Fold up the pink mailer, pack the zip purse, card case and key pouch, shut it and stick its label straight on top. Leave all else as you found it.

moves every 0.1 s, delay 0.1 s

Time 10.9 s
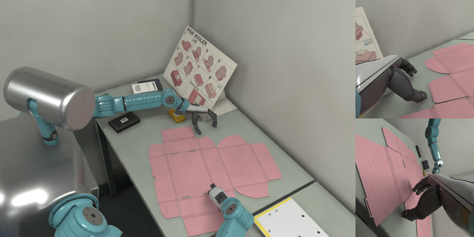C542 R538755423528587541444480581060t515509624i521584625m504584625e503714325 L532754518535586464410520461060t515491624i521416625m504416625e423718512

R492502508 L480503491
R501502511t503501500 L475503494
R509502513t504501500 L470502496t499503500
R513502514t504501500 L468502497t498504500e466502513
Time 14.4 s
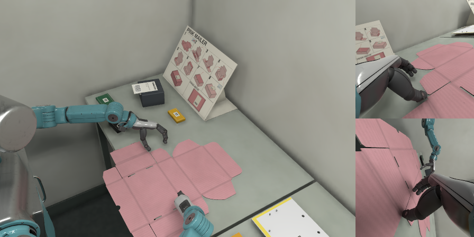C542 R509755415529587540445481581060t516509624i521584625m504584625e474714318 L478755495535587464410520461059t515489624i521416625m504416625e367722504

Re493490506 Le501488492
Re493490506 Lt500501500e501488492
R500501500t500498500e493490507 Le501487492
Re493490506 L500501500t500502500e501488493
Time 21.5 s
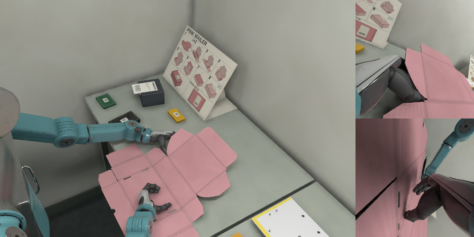C542 R484757430565555552443492581060t511509624i518583625m504584625e456721316 L501754484559532426420507440060t513490624i521416625m504416625e394717475

Rt511501500i505502500 L490491486500501500500e470517507
Rt512502500 L487489480501504500500t505504500e470513510
Rt512502500i506503500 L486489477502509501500t504507500e478506512
Rt513503501i506503501 L487491478503513502500t502509500
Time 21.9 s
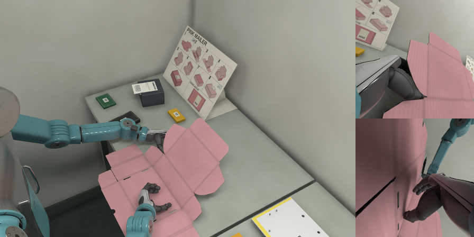C542 R484757430565555552442492581061t512508624i519583625m504584625e456720316 L497749480557532425419508442054t517485624i521416625m504416625e384722479

L486493482503515503500
Rt513502501i506502501 L485494484504515502500t500507500
R500515498t513502500 L484497485504514502500t500506500
Rt514502500 L484501485503513502500t500505500
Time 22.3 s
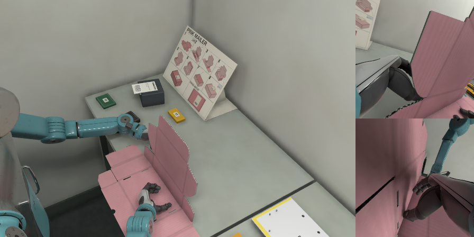C542 R485757430566555552442492581060t513509624i521584625m504584625e456720316 L491745472542537417410508458059t517490624i521416625m504416625e381721483

L486504489502509502500t500504500
L490504493501505501500t499504500
Rt514502500 L495503497500502500500
hold
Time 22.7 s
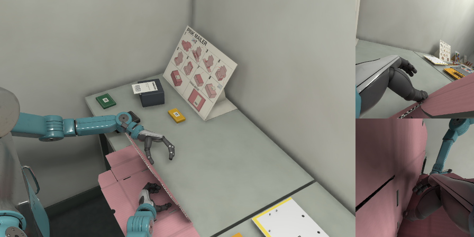C542 R485756430566555552442492581060t514509624i521584625m504584625e456720316 L483745466527541413404508474060t517490625i521416625m504416625e378721485

Rt514502500
Lt499505499
Rt515502500 L500502502
L501503508500496501500t499506499
L501505515500491502500
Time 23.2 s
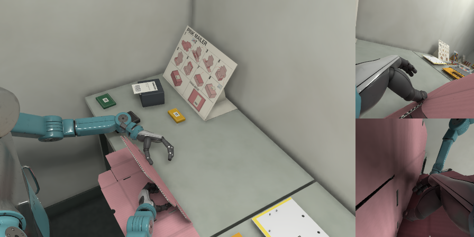C542 R485756430566555552442492581060t514509624i522584626m504584625e456720316 L483745466527541413404509474060t516490624i521416625m504416625e378721485

Ri504502500 L502507522499487503500t498505500
L502507526499484504500
Rt515502499 L499507528500482504500t498502500
L494507528499481504500t499501500e476498513
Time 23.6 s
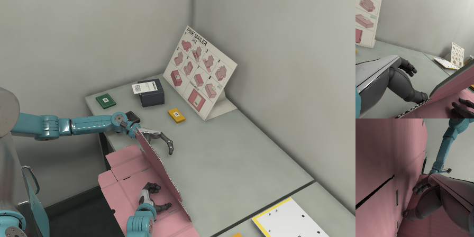C542 R485756430566555552442492581060t514509624i522584625m504584625e456720316 L484747476542542419410504456063t515494624i521416625m504416625e374722487

L489508528498481504500t499500500e474495516
Rt516503500 L485508525498483504500t499499500
L482506514496490503500
Ri503502501 L483503502493498502500t500499500
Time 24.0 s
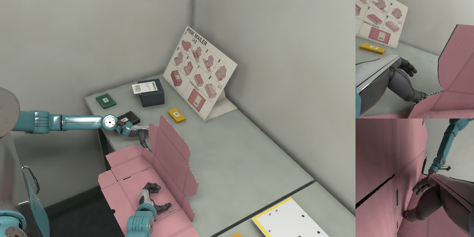C542 R485756430566555552442492581060t514509624i522584625m504584625e457720316 L479750486558543431424498435062t514493624i521416625m504416625e364720493

L490500488491505503500
L498497478490510504500
L507497471492512504500t501500500
L513498470495512503500
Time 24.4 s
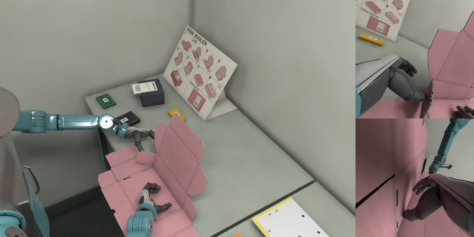C542 R485756430566555552442492581060t514509624i521584626m504584625e457720316 L475749480550537421419486443059t513490624i521416625m504416625e360720494

Rt517503500 L520500472499509498500t502501500
L525502477503505494500
L528505484505502493500t502501500
Ri503502500 L526508491505500494500
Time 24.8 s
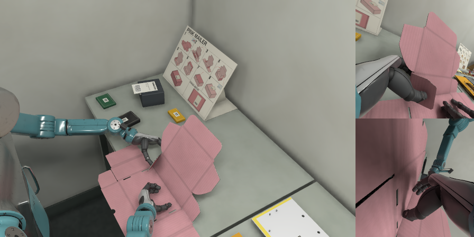C542 R485756430566554552442493581060t515509624i521584626m504584625e457720316 L482748469541535416413488452060t515491624i521416625m504416625e370722488

L519508494506500494500
L509506494507501494500
L499503491510505494500
Rt517504499 L492498489512508492500t499499500
